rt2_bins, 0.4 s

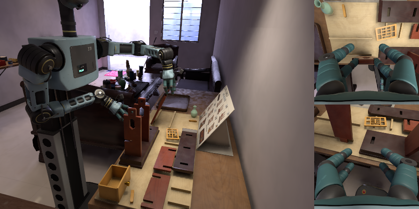R 296 129 111, 79 21 -58, 26 -97 1, 59, tips 19 -38 131, 19 37 131, -19 38 131, -19 -38 131. L 508 259 256, 18 0 -98, 0 -100 0, 50, tips 19 33 131, 19 -33 131, -19 -24 131, -19 23 131. Base. Camera 684 -833 628, -21 90 -39, 97 24 3

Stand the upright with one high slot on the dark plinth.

0 128 128 128 128 128 128 119 128 128 128 128 128 128 128 128 128 128 128 128 73 127 158 127 152 131 142 128 128 128 128 128 128 128 128 128 128 128 128 128 128 128
